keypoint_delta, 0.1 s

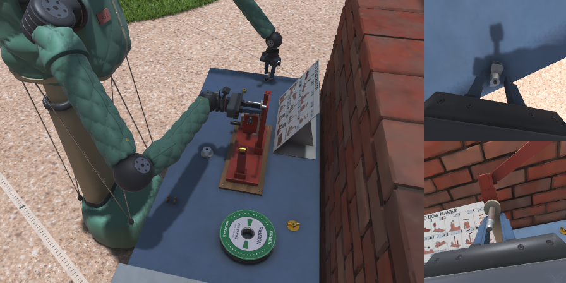R 186 856 1062, 98 1 -22, -22 1 -98, 21. L 328 1091 1674, 0 100 0, -56 0 83, 40. Base. Camera 1131, 0 70 72, 100 0 0

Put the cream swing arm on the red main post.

R501502500504495512498496487 L500500500523501466478500532 B500500500
